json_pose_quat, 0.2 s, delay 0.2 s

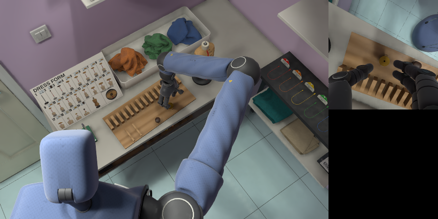R 788 -81 90, 1 -1 -100, -91 41 -1, 51, tips 0 -38 176, 15 36 177, -15 36 178. Base. Camera -58 -271 1668, 44 12 -89, 16 -99 -5
{"arm": {"position": [0.788, -0.081, 0.090], "rotation": [0.000, -0.543, 0.840, -0.005], "gripper": 0.051, "thumb": [0.000, -0.038, 0.176], "index": [0.015, 0.036, 0.177], "middle": [-0.015, 0.036, 0.178]}, "base": [0.000, 0.000, 0.000]}

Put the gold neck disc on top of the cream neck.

{"arm": {"position": [0.788, -0.079, 0.052], "gripper": 0.043, "thumb": [0.000, -0.033, 0.176], "index": [0.015, 0.032, 0.178], "middle": [-0.015, 0.033, 0.178]}}
